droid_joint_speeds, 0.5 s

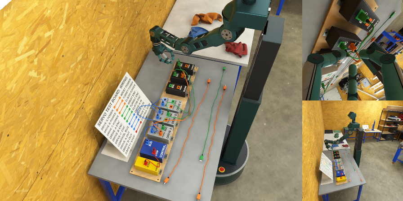R joints 18 41 55 5 -102 161, 458 -139 164, -70 7 -71, -72 -9 69, 32, tips 0 -24 152, 21 12 152, -21 12 152. Torso joints 806. Base. Camera 19 1257 1556, 25 -57 -78, -94 -34 -5

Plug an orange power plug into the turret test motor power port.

[0.16, 0.10, 0.13, -0.01, -0.27, -0.14, 0.78, 0.000, 0.000, 0.000, 0.000, 0.000, 0.000, 0.000, 0.000, 0.000, 0.000, 0.000, 0.000, 0.000]
